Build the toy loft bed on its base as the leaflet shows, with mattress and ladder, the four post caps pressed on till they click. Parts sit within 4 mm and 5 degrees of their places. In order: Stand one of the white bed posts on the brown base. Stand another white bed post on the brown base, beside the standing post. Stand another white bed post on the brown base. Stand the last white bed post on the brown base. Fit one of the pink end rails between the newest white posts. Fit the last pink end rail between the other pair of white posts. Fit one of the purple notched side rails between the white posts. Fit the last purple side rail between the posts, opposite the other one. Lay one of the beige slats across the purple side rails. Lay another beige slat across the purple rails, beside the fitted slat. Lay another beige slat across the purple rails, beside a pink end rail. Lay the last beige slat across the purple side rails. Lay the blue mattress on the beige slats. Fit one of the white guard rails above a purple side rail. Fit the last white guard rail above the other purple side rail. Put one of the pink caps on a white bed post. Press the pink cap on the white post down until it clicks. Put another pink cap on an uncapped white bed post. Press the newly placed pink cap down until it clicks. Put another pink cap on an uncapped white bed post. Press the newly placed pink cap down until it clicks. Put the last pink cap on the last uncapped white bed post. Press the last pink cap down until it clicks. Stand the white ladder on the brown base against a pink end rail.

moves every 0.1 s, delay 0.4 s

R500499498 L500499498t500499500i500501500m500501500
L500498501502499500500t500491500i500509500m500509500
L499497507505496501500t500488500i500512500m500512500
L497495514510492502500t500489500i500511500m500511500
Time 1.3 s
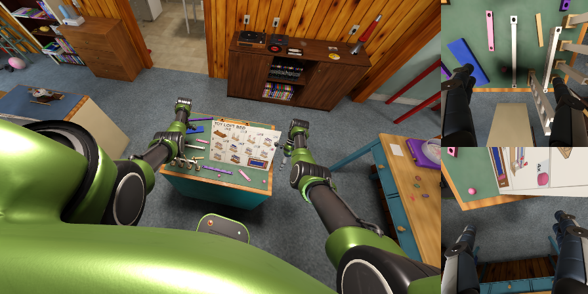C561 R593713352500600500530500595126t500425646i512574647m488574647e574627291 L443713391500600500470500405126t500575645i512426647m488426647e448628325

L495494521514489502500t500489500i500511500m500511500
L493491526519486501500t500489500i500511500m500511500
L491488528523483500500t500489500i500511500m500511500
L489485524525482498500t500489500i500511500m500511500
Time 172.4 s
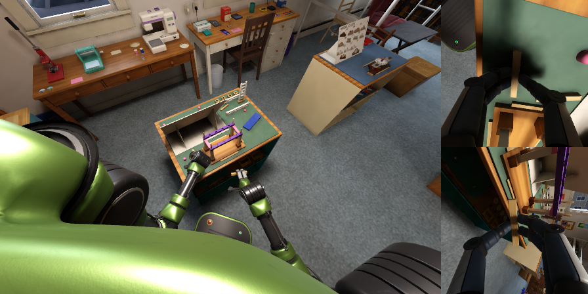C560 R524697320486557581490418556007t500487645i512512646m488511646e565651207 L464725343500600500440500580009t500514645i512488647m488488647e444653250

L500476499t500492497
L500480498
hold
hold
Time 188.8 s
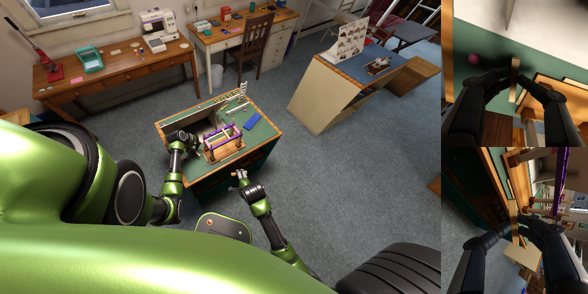C561 R524697320486557581490418556007t500487645i512512646m488511646e565651206 L457717368501600500570500571008t500512644i512487646m488487646e449654269

L507448487501496492500
L520445490503499493500
L529443494505503495500
L535444496506505496500
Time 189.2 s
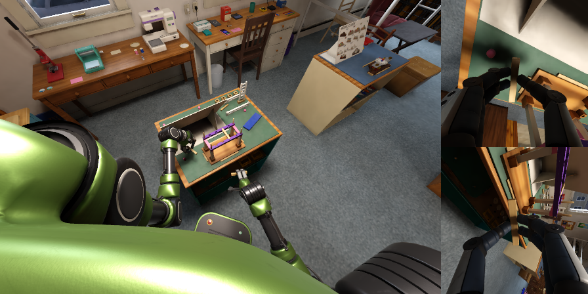C561 R524697320486557581490418556007t500487645i512512646m488511646e565651206 L452707365507600498564497577008t500512644i512487646m488487646e448654266

L539447499507507496500
L543452503508508496500
L546462508508510498500
L548475513507512499500
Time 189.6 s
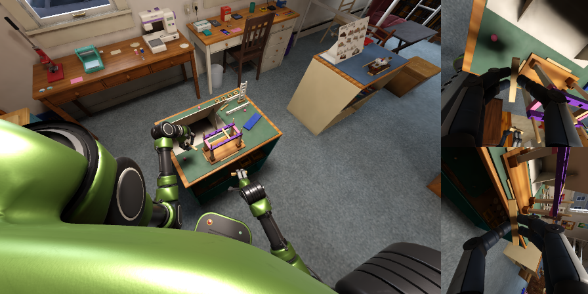C560 R524697320486557581490418556007t500487645i512512646m488511646e565651206 L456687361516599501560489579008t500512644i512487646m488487646e449654264

L548492520507514501500
L548508525506516502500
L545521528506516503500
L541529527505515503500
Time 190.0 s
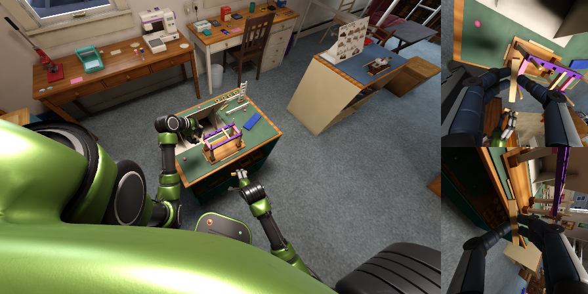C560 R524697320486557581490418556007t500487645i512512646m488511646e565651206 L470670363520598508567480572008t500512644i512487646m488487646e449654266

L530530520504511502500i500506498m500506498
L519527513503507501500
L508518506
L503509502
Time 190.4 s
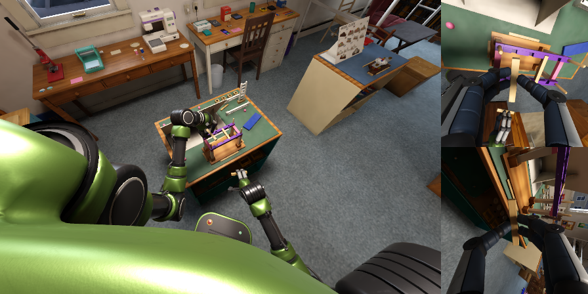C560 R524697320486557581490418556007t500487645i512512646m488511646e565651206 L486671370519597512579478558008t500512644i512487646m488487646e451653275

hold
hold
hold
hold
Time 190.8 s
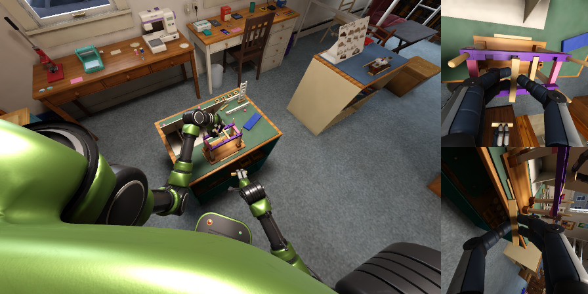C561 R524697320486557581490418556007t500487645i512512646m488511646e565651206 L494680376518597513585478549008t500512644i512487646m488487646e452652279

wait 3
L501502498502500501500
L502505498503500502500
L502506498
L501505499502499502500
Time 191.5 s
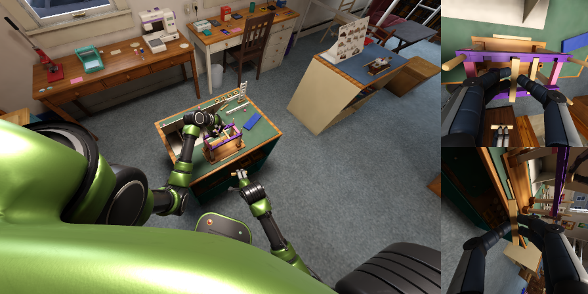C561 R524697320486557581490418556007t500487645i512512646m488511646e565651206 L495681376519597514585477548008t500512644i512487646m488487646e453652279

L501504497
L502502496500500500500
L502501496498500499500
L500501498497500498500
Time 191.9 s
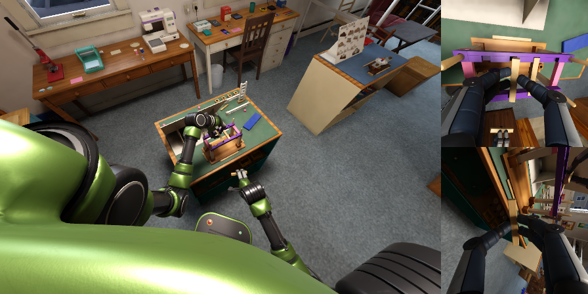C561 R524697320486557581490418556007t500487645i512512646m488511646e565651206 L495682376517597516585477548008t500512644i512487646m488487646e453653277

L498501498497500498500
L496501498498500499500
L496501498498500501500
L498501499497500504500
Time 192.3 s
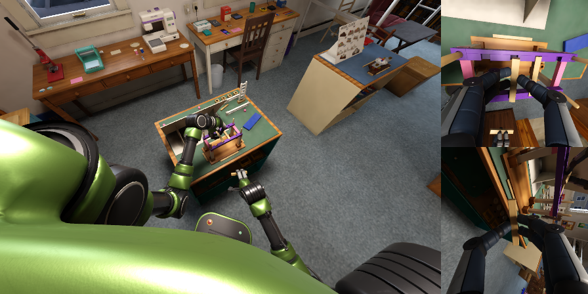C561 R524697320486557581490418556007t500487645i512512646m488511646e565651206 L496683376517597515585478548008t500512644i512487646m488487646e453653276

L501502501495500509500
L504502503493500513500
L504503503492500514500
L504503502493500512500
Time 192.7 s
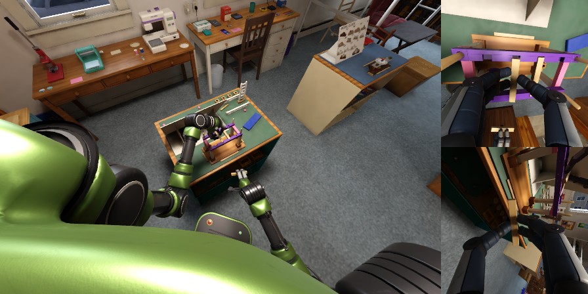C561 R524697320486557581490418556007t500487645i512512646m488511646e565651206 L495684375517598512585479549008t500512644i512487646m488487646e452653277

L502503500495500509500
L501503500497500506500
hold
hold
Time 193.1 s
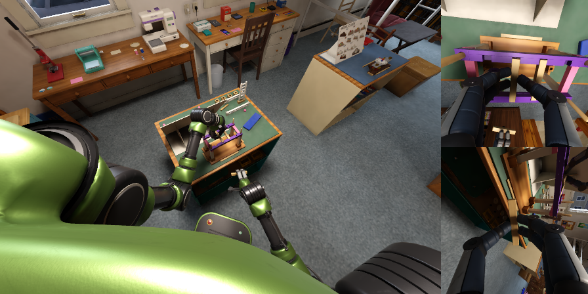C561 R524697320486557581490418556007t500487645i512512646m488511646e565651206 L495685376504600505586495550008t500512644i512487646m488487646e455651283

hold
hold
Li500506498m500504499
hold
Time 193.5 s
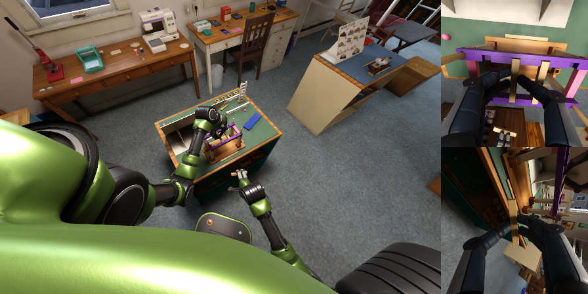C561 R524697320486557581490418556007t500487645i512512646m488511646e565651206 L496686376497600501587502550008t500512644i512487646m488487646e457650287

hold
Lt500497499i500503499m500502499
Lt500501500i500501500m500501500
Lt500502500i500498500m500499500
Lt500503500i500497500m500497500
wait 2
Lt500502500i500498500m500498500
Lt500503501i500498500m500498500
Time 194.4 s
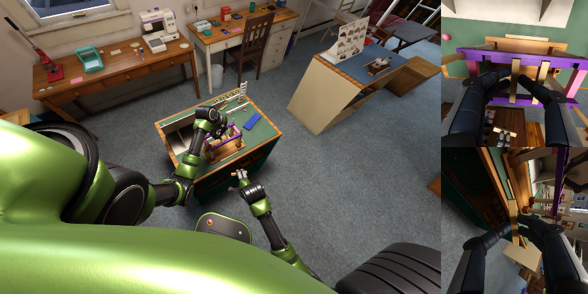C561 R524697320486557581490418556007t500487645i512512646m488511646e565651206 L496686376497600501587502550010t500514644i512487646m488487646e457650287

Lm500498501
Lt500502501i500498501
Rt500508497i500494498m500491496
hold
R499499500 L500497499
R498496504499497498500 L499488499
R495493509498493495500 L498476499t500505501i500496500m500496500
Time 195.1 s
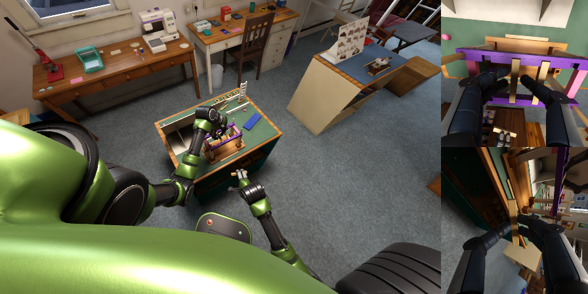C561 R524697320486557581490418556007t500487645i512512646m488511646e565651206 L496687376497600501587502550019t500518645i512482646m488482646e457650287

R493488517497488491500 L495467496500499500500t500513501i500488500m500487500
R490485524495483488500 L489463492500498500500t500521500i500480500m500479500
R488480534494477485500 L476466483501495499500t500523500i500477500m500476500
R485476541493472482500 L463471474502492499500
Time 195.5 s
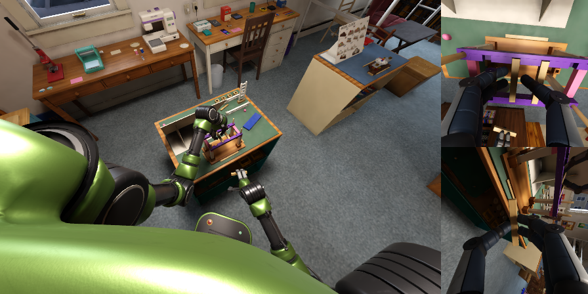C561 R523697320486558581489418557007t500487645i512512646m488511646e564651207 L496686376497600501587502550020t500519645i512481647m488482647e457650287

R482473549493466479500 L450480469502489499500
R479471554492462478500 L443488468502487499500
R476472559491459477500 L438497471501485499500
R473474560490458477500 L436504474501485500500
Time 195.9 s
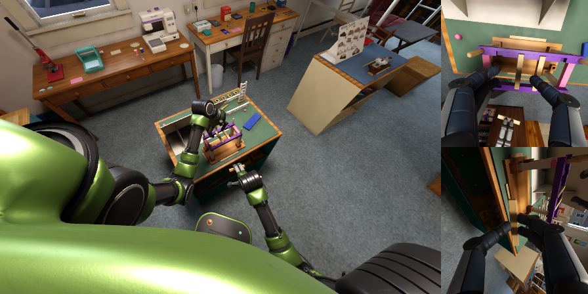C561 R520692328479563574469424556007t500487645i512512646m488511646e559653217 L492674374497600501585502552058t500538646i512464647m488463647e456650287

R470477558489457478500 L435509477500484500500
R467480552488456479500 L435512479500483501500
R465484541487455481500 L435513479500482501500
R465488530488455483500 L436513479501481501500
